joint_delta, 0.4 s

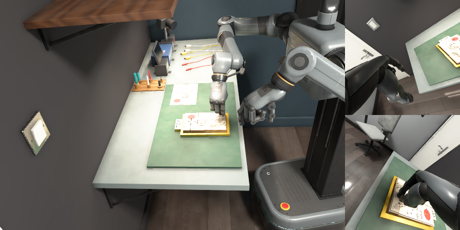R joints 68 56 -71 128 67 -53 25, 464 37 67, 0 0 -100, 41 91 0, 0, tips 13 44 122, 24 48 124, 6 45 65, -13 42 58. L joints 162 139 -138 143 78 -88 39, 429 338 250, -1 0 -100, -100 0 1, 46, tips 17 -4 124, 27 -89 125, 6 -43 75, -13 -40 66. Torso joints 564. Camera 701 1010 827, -2 -80 -60, -99 12 -12

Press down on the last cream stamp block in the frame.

R509504510504517493498500t504513495i499487494m500500497r500501498 L500500500500500500500501t500500500i499500500m500499499r500499499
